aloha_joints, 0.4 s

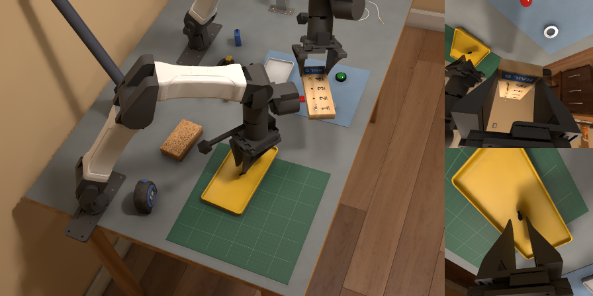R joints 37 39 72 75 94 -24, 375 -100 40, -4 -11 -99, -88 48 -2, 24. L joints 13 30 63 73 63 -46, 469 159 137, 11 -49 -87, 89 44 -13, 59. Camera 755 -713 1071, -34 50 -80, 90 41 -13
[0.220, 0.530, 1.094, 1.274, 1.104, -0.799, 0.79, 0.642, 0.679, 1.254, 1.307, 1.632, -0.423, 0.32]

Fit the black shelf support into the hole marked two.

[0.220, 0.531, 1.090, 1.279, 1.102, -0.796, 0.66, 0.642, 0.683, 1.275, 1.284, 1.637, -0.414, 0.32]
